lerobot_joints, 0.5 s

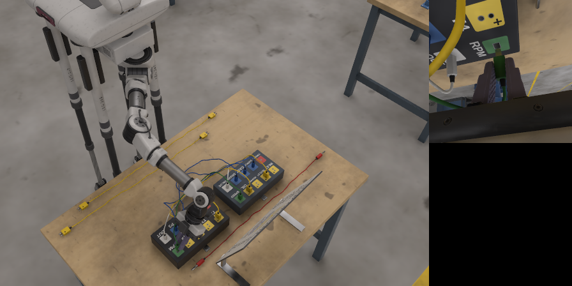R joints 44 97 -114 56 -106 82 -75, 873 -346 104, 1 -58 -81, 100 0 1, 15. Torso joints 673. Base. Camera 1511 -815 1649, -45 45 -77, 70 71 1
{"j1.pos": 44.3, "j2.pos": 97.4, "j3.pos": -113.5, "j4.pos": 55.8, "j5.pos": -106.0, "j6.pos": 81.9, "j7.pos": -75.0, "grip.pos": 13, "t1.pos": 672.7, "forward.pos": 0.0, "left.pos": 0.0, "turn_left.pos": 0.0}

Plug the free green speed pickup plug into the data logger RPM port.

{"j1.pos": 43.7, "j2.pos": 95.3, "j3.pos": -114.7, "j4.pos": 55.0, "j5.pos": -107.0, "j6.pos": 80.4, "j7.pos": -74.1, "grip.pos": 0, "t1.pos": 672.6, "forward.pos": 0.0, "left.pos": 0.1, "turn_left.pos": 0.0}
